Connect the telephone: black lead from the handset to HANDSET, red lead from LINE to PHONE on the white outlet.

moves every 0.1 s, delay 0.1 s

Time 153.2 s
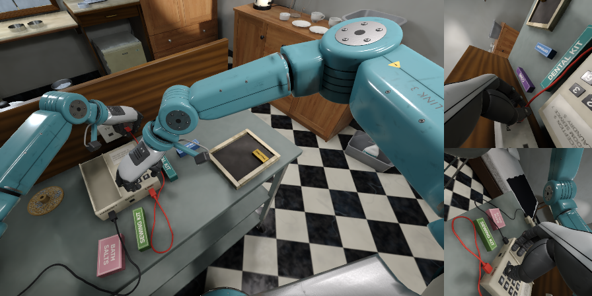C549 R456603314481595525420500440029t515525624i524569625m507569625e550536323 L426614366473592528428500430010t525460624i523444625m504426625e405577269

L496502504500502500500
hold
hold
hold
L496501503
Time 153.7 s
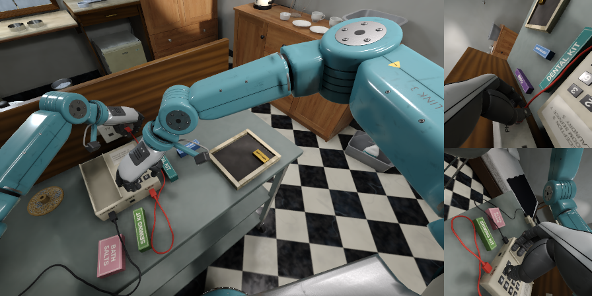C549 R456604314481595525420500440029t515525624i524569625m507569625e550536323 L427615365474592528426500433011t523461625i522444625m504426625e406576268

L497501502i499507497
L497501502
L497500501
L498500500
hold
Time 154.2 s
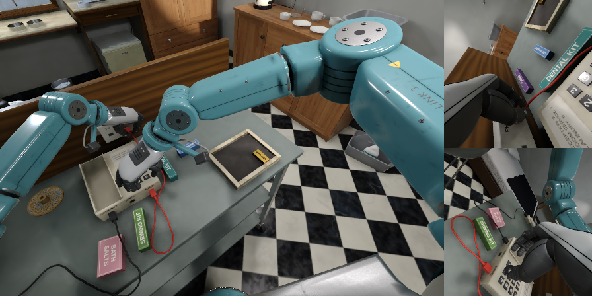C549 R456604314481595525420500440029t515525624i524569625m507569625e551536322 L427614364474592529426500433010t522461625i522444624m504426625e406577267

L498500500
L497500499501499501500
L496501498502497502500
L496501500502494501500
L495500503501491501500
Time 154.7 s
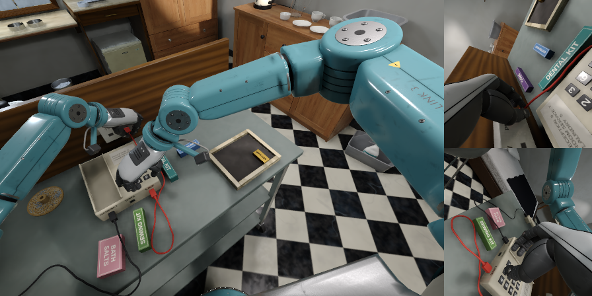C549 R456604314481595525420500440029t515525624i524569625m507569625e551536322 L427614363472591529428500431011t520461625i522444624m504426625e405578266

L494499505501491501500t494493498
L492499506501492501500
L490500507501494501500t493493497
L489500508501495501500
L490500507501496501500
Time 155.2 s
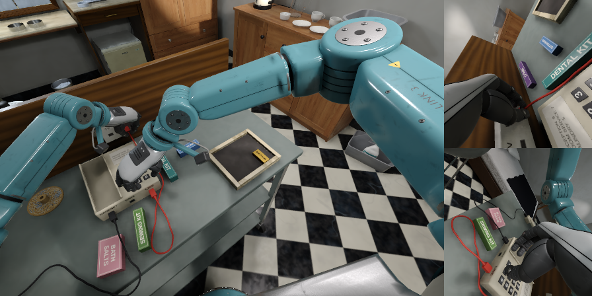C549 R456604314481595525420500440029t515525624i524569625m507569625e550536323 L426614365469591526437501422011t519461625i522444624m504426625e406578266

L488500507501496501500t493493498
L487500507
L486499508
hold
L486500508
